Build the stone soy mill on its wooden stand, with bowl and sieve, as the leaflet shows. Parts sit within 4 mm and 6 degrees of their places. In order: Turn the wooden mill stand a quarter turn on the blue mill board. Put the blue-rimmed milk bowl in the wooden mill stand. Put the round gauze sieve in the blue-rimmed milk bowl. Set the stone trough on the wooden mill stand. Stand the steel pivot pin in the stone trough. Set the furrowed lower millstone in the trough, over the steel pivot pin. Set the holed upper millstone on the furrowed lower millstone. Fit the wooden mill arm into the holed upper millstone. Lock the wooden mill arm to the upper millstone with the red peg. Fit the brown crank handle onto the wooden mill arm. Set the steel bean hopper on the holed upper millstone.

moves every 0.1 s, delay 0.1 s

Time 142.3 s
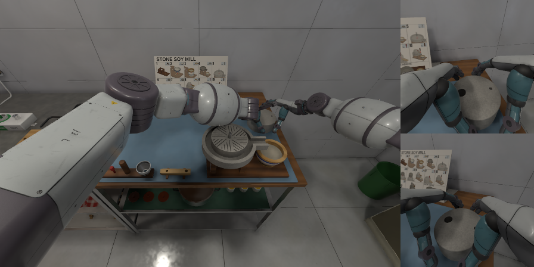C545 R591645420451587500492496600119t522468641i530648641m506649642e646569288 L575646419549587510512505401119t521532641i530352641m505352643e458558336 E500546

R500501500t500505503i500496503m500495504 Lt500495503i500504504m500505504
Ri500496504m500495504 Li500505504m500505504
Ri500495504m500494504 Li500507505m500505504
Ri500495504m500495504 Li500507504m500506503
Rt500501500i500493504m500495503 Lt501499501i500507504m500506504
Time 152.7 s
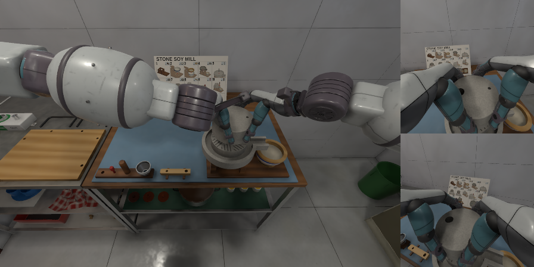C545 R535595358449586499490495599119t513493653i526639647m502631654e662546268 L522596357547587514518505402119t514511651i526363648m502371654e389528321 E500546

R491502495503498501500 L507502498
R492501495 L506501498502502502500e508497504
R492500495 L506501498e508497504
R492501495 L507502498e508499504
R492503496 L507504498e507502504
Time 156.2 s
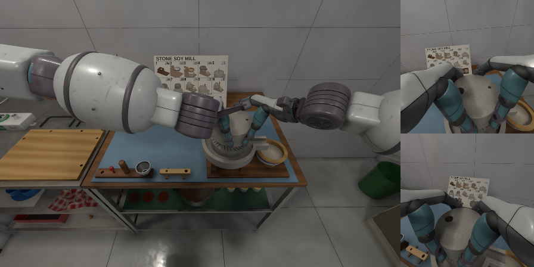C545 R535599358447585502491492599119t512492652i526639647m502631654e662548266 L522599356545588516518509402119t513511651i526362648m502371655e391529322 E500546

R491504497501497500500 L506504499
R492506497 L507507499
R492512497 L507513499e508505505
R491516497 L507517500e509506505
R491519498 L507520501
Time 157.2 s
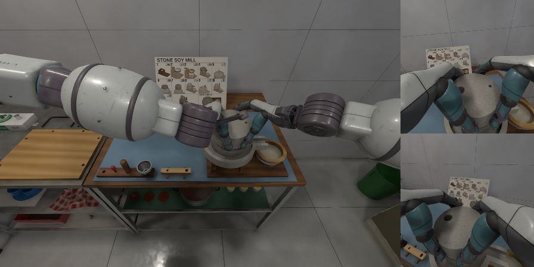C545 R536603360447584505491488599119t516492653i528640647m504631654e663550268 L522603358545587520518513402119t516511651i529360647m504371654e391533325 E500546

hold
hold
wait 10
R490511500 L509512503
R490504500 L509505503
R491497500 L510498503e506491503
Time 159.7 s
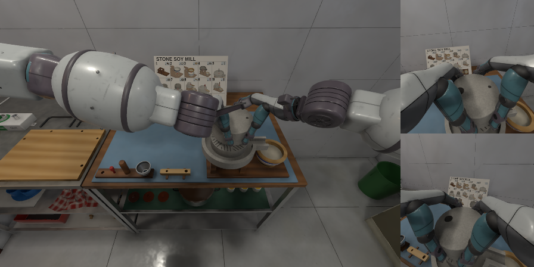C545 R535598358447585502491492599119t513492652i526639647m502631654e662548266 L522598357545588517518509402119t514511651i527361647m502371655e390528322 E500546

R492500495500498500500 L507501498498502502500
R492504495499498501500 L507504498497502503500
R492505496 L507506499
R492503497501497500500 L507505500499502502500
R491503496 L507505499
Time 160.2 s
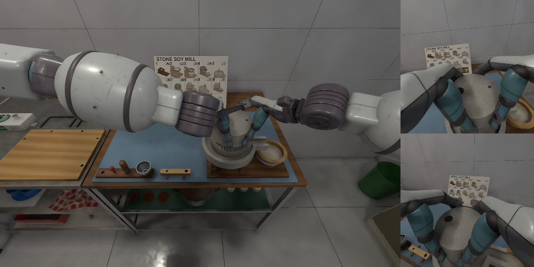C545 R535600358445584500492495600119t513492652i526639647m502631654e662548266 L522600356544589514517507402119t514511651i527361648m502371655e391529323 E500546

R491504496 L506505499e508499504
R491507496 L506508499e508501504
R491512497 L507514499e508505505
R491516497 L507518500e508508505
R491519498 L507521501
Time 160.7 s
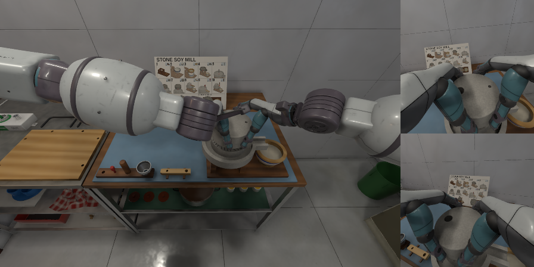C545 R535603359445584501491493599119t514492653i527639647m502631654e662550268 L522603358543589516517509402119t515511651i528361647m503371654e392530324 E500546

R490520498 L508521502
R490520499 L508521502
L509521503
hold
hold
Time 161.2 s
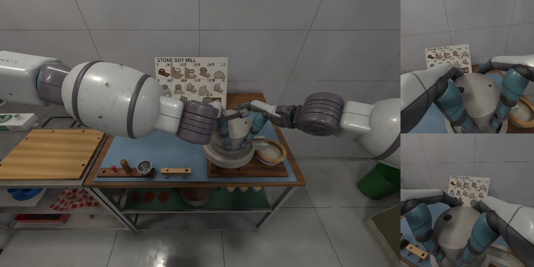C545 R536604360445584503491491599119t517492653i528640647m504631654e663551268 L522604358543589517517511402119t516511651i529359647m504371654e392532325 E500546

hold
hold
hold
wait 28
R490510499 L509514503
R490503499 L509507503
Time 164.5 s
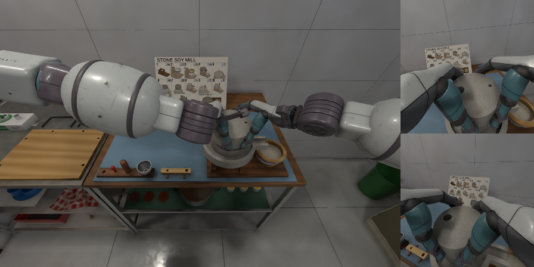C545 R535604360445584503491491599119t516492653i528639647m504631654e663551268 L522603358543589517517510402119t516511651i529359647m504371654e392531325 E500546

R490497499e497495509 L509500503e507493503
R490490498e497492508 L509494502e507489503
R491486497 L508489501e506489502
R491483497 L507486500e504489501
R491486495 L506489498e507491502
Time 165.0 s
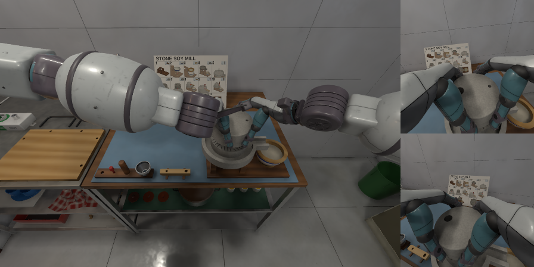C545 R535600358445583500491495599119t513492652i526639647m502631654e662548266 L522600356543589514517507402119t514511651i527360647m503371655e391528322 E500546

R490490495 L506492498
R491495496
hold
hold
R491496496 L507498499
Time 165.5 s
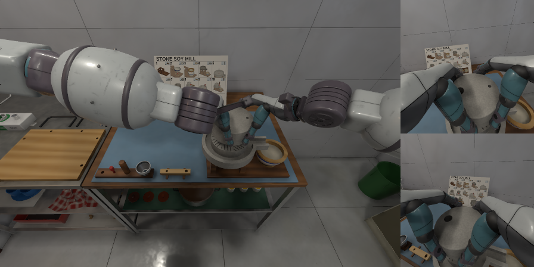C545 R535598358445584500491495599119t512492652i526639647m502631654e662547266 L522598356543589514517507402119t514511651i527360647m503371655e391526322 E500546

hold
hold
R491498496501497500500 L507500499499501502500
R491501497 L507502500
R492501498501497500500 L507503501
R491500497 L507502500499502503500
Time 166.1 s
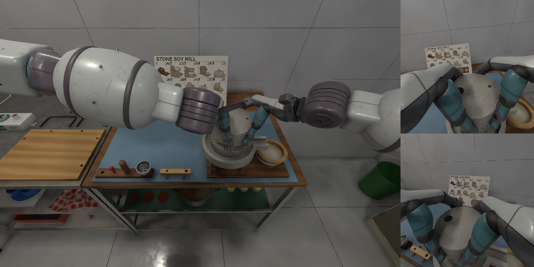C545 R535599358444583499491496600119t512492652i526639647m502631654e662548266 L522599356543589514518506402119t514511651i527360647m502371655e391527323 E500546

R491498496501498500500 L507500499
R491497496 L507499499
R491495496502497500500
R491495496
hold
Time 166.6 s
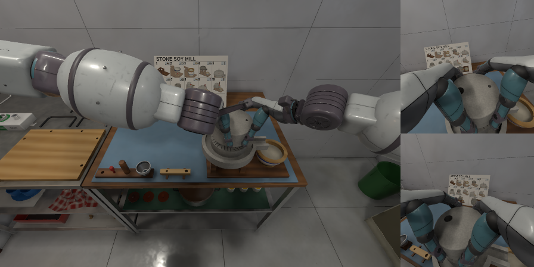C545 R535601358443582498491496600119t512492652i525639647m502631654e662548266 L522600357542590513517506402119t514511651i527360647m502371655e392527323 E500546

hold
hold
R490495496 L506498499499501501500
R490496496 L506499499
R490497496 L506500499
R491498496 L506501499
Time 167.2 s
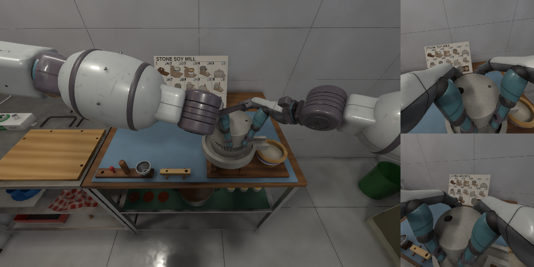C545 R535602358443582498491496600119t512492652i525639647m502631654e662549266 L522601357542590513518506402119t513511651i527360647m502371654e392528323 E500546

R491499496 L506502499
R491500496 L506503499e507497503
R491499496 L507502499
R491498497 L507501500
R491498496 L507501499
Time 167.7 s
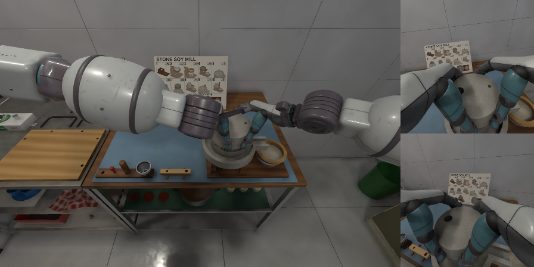C545 R535605359443582498491496600119t512492652i525639647m502631654e662550267 L522604357542590513518506402119t513511651i527360647m502371654e392529323 E500546

hold
hold
hold
R491497496 L507499499
R492500496 L507503499
R492502496501497499500 L507505499
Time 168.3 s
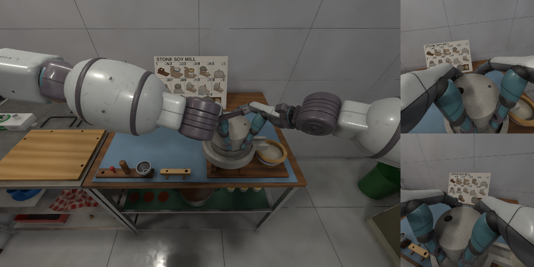C545 R535607359443582498491496600119t512492652i525639647m502631654e662550267 L522606357542590513518506402119t513511651i527360647m502371654e392530324 E500546

R491501496 L507504499
R491499496 L507502499
R491499496502498499500 L507502499
hold
R491499497 L507502500
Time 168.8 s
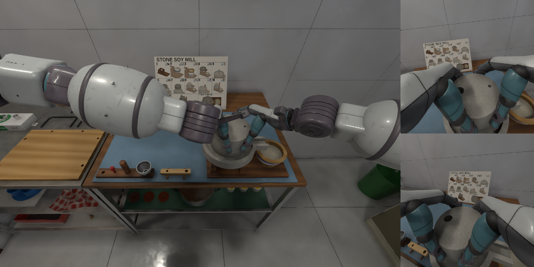C545 R535609359444583497491497600119t513492652i526639647m502631654e662551268 L522608357542590512518505402119t514511651i527360647m503371655e393533324 E500546

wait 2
R495499498t504515503i502490504m502493501 L504502500t503485503i501512505m502507501
R499498499t499500500i500500501m500499500 L501501500t499500500i500500501m500501500e504495502
R499498499t499500500i500501500m500501500 Lt499501500i499500500m500499500
R499498499t499500500i500500499m500501499 Li499501500
Rt500501500i500499499m500501499 Lt500499501i500502500m500499500
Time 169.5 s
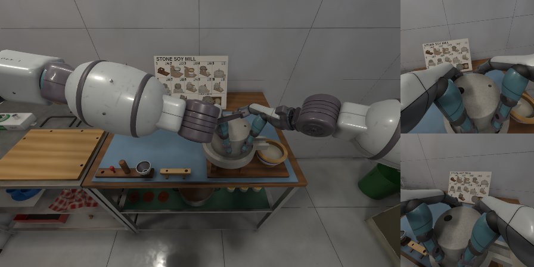C545 R535608358444583497490497599119t513489652i525642646m501632653e662551267 L522607357542590512517505402119t513515650i527357646m502370654e393531324 E500546

Rt501500500m500501499 L500501500t501499500i501500499m500499499
Rt501496499i500504497m500505497 Lt502501500i501497496m500495497
Rt505487495i503510493m503509494 Lt505506498i502492493m502491494
Rt506483492i504514488m504512492 Lt507514493i502489490m503489493
R500498501t504486492i504510492m503508495 L501498501t508517490i502489491m503489493
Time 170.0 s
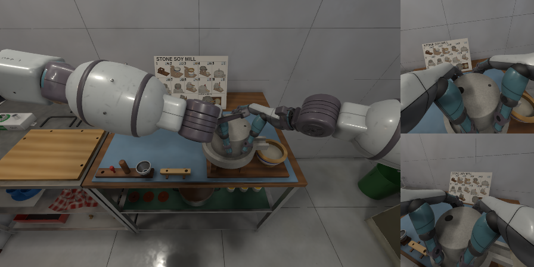C545 R535607358444583497489496599119t515482649i527648640m503640648e662551267 L522607357541590512516505401119t516520649i528352641m503363650e393531324 E500546

R500489500t502493495i502504497e501492500 L500490500t502509493i501494495m501494496
R500480500t502498498i501499502 L500480500t501501497i501498499
R500476499t503499499i500497503m501500500 L500476499t500497501i500501502m500499500
R500480499i500497503 L500478499i500502503e498485497
R500487500i500497502 L500488500i500503503
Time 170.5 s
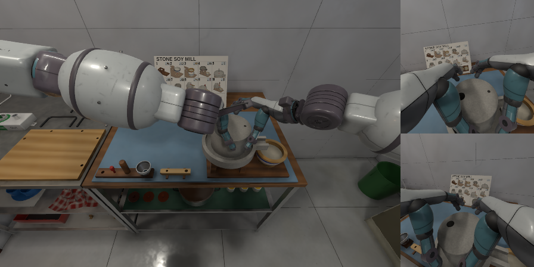C545 R535600358444583498489495599119t521471643i530653637m505645645e662548267 L522600357541590512517505402119t522529642i530345635m505355645e392527324 E500546

Ri500497502 L500495501i500503502
R500502500i500497502 Li500503502
Ri500497503 Li500503502
Li500503503
Ri500497502 Li500503503
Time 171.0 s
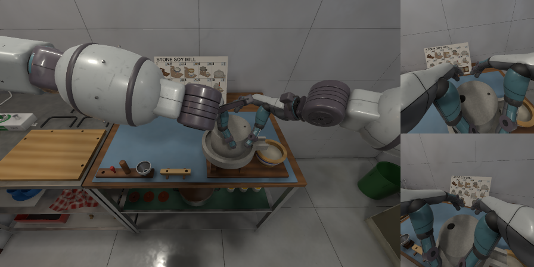C545 R535599359444583497489496599119t521471642i530649640m506645645e662547267 L522599357541591512516505402119t522529642i529349639m505354645e392525323 E500546

Ri500497502 L500499499i500503503
R500499500i500497502 Li500503502
Ri500498502 Li500503502
Li500503502
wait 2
R498490499t500503502i500497502m500497502 L496491499t500498502i501502502m500504503
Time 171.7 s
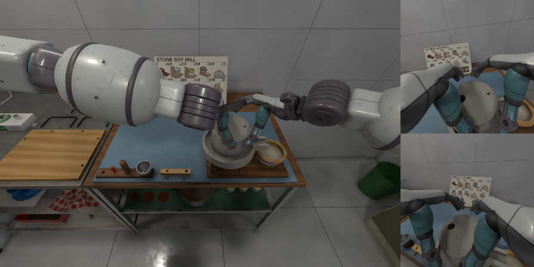C545 R535598359444583497489496599119t521471642i529645644m506645645e662547267 L522599357541591512516505402119t522529643i529355644m505354645e392525323 E500546

R493482498500500499500t500506505i500494505m500493505 L489485499500502501500t500494504i501506504m500508505
R477481493500501496500t500509506i500491506m500490506 L474491497501504503500t500491506i500509506m500510507e474489484
R460488488500502493500t500510506i501489507m500489507 L459504495501505504500t500489506i500511506m500511506e461496476
R448497486499503491500i501489506m500489505 L449512495501506504500i500511506m500511504e454503469
R444502487499503490500t501505503i500489504m500489503 L446515495501507504500t500495503i500511505m500511502e449505463
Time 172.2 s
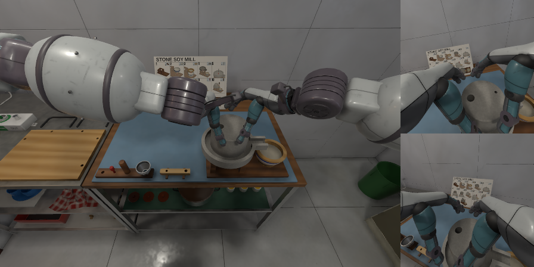C545 R526592356448585498490496599119t521480648i530636650m506635651e658546275 L512596356538592511512507401119t522521648i530364650m505365652e381522317 E500546

R447515487499503491500t501506502i500488502m500489501 L446518494501507505500t500494503i500510503m500511501e452507461
R453524488500502492500t500508503i500490501m500490501 L447516494501506505500t500492503i500509502m500510501e454506458
R459534488499502492500t500510502i500492500m500490500 L448517494501506505500t500490502i500508500m500510500e457507456
R462538489500502493500t500508501i500491500m500490500 L448516494501507504500t500490501i500509500m500510500e459507452
R464543490500502494500t500508500i500490500m500489500 L447517493500507505500t500490500i500510500m500511500e461507451
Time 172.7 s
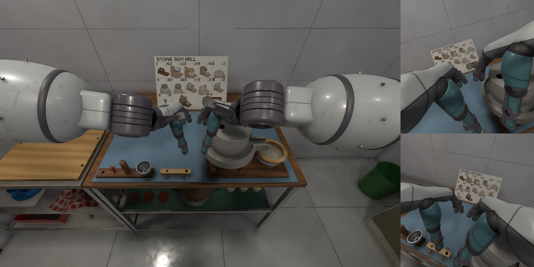C545 R501601349462592499495499600108t522491653i530619655m506619655e638551302 L484604352531595509499510400108t522509653i530380655m505382655e358525296 E500546

R466544491500502494500t500508500i500489500m500489500 L446516494501507505500t500490500i500510500m500511500e464507449
R468545492499502494500t500509500i500489500m500489500 L447517494501507505500t500490500i500510500m500511500e468507449
R470544492499502494500t500510500i500489500m500489500 L448516494501506505500t500490500i500510500m500511500e473508450
R472542492500502495500t500511500i500490500m500489500 L448516494501506505500t500489500i500511500m500511500
R476539493500501496500t500511500i500490500m500489500 L448517494501507504500t500490500i500511500m500511500e477518446
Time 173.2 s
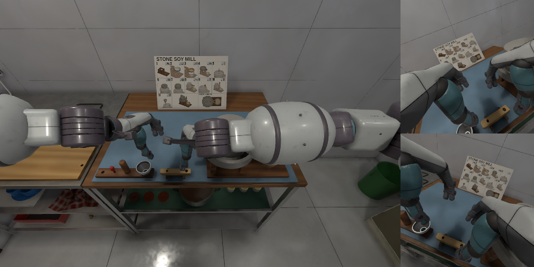C545 R484624345472596499498500600077t522505653i530602655m506601655e616564317 L456613348524597507485511402075t522493653i530396655m506399654e340529269 E500546

R485531495t500511500i500495500m500495500 L447518493501507504500t500490500i500511500m500511500e481518447
R494519499500500499500t500511500i500495500m500496500 L447516494501506505500t500490500i500507500m500505500e484516449
R499509501t500511500i500497500 L448515494501506505500t500490500i500506500m500504500e488514452
R500507499t500502500i500496500m500497500 L448517493501506505500t500490500i500505500
Rt500511499i500490499m500495499 L451517494501506505500t500495499i500507499m500504499
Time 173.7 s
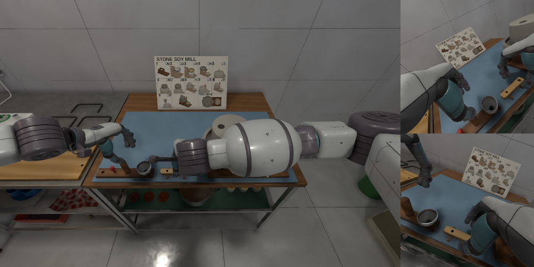C545 R477638343476597499499500600049t522521653i530591655m506591654e606573320 L428622345517598506473511404046t522478654i530410655m506412654e330538242 E500546

R500502500t500501500i500499500m499500500 L457518495501506504500t500500499i500502500m500501500
Rt500503500i500500499m500501500 L473517497t500499500
Rt500498500i500505500m500503500 L488514499500502502500t500494499i500503499m500501500
Rm500501500 L498510500t501484498i500509498m500504499
Ri500502501 L499506501t500499500i500498500m500499500
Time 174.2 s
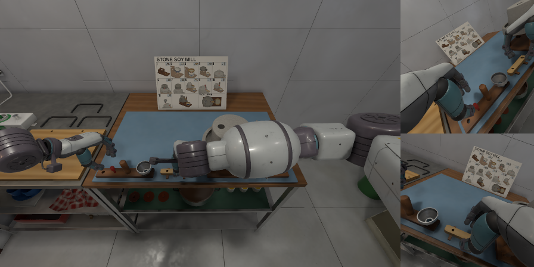C545 R477639343476597499499500600042t522526653i530588654m506590654e606573320 L410631343512599507464511407036t522471653i530415655m506414654e328541230 E500546

Li500495501
L499501500
hold
hold
hold
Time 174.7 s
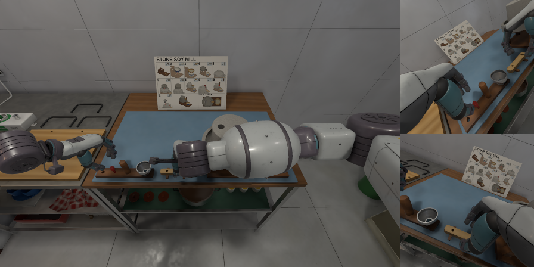C545 R477639343476597499499500600044t522526653i530590655m506590654e606573320 L410632343512599506464510407036t521470653i530414655m506414654e328541230 E500546

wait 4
R500506501 L502507501
R500513502501501500500e498505500 L503513501
R500518502 L503518500
R499517501 L502518500
R500515500 L501516500500500499500
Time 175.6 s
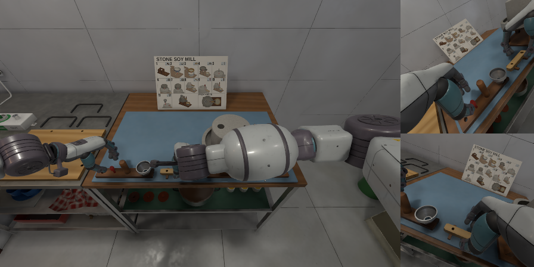C545 R477643343476597500500500600044t522526653i530590655m506590654e605575319 L411636343511599506464510407036t521470653i530414655m506414654e329541233 E500546

R500513500 L501514499
R501508500 L500508499
L500503500
hold
hold
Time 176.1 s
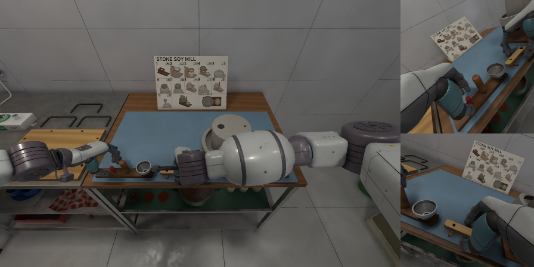C545 R477648343476597500500500600044t522526653i530590655m506590654e605579318 L411642343512599506464510407036t521470653i530414655m506414654e329542235 E500546

Rt500502500i500498500m500499500 Lt500499500i500502500m500501500
Rt500505500i500494500m500495500 Lt500495500i500505500m500505500
hold
Rt500504500i500494500m500495500 Li500505500m500505500
Rt500503500i500494500m500495500 Lt500497500i500505500m500505500
Rt500503500i500494500 Li500505500m500505500
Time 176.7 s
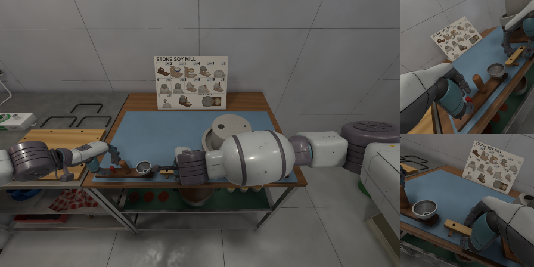C545 R477648343476597500500500600033t522531653i530583655m506584654e605579318 L411642343512599506464510407025t522465653i530420655m506419654e329542235 E500546

Rt499503500i500494500m500495500 Lt500497500i500505500m500505500
Rt499504500i500494500m500495500 Lt500497500i500505500m500505500
Rt500504500i500494500m500495500 Lt500497500i500505500m500505500
Rt500504500i500494500m500495500 Lt500496500i500506500m500505500
Rt500499500i500499499m500495500 Li500506500m500505500
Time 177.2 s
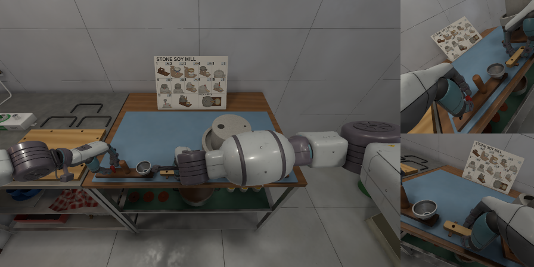C545 R477648343476597500500500600021t521535653i530575655m506577654e605579318 L411642343512599506464510407014t522461653i530428655m506427654e329542235 E500546

Rm500495500 Lt500501500i500502500m500505500
Rt501506499i500495499m500500499 Li500500499m500505500
Rt501516497i500489498m500499499 Lt500499500i500503499m501500500
Rt502523494i500485496m500497498 Lt501490498i500508498m500501499
Rt502523493i499484494m500494497 Lt501482495i500513496m500503498
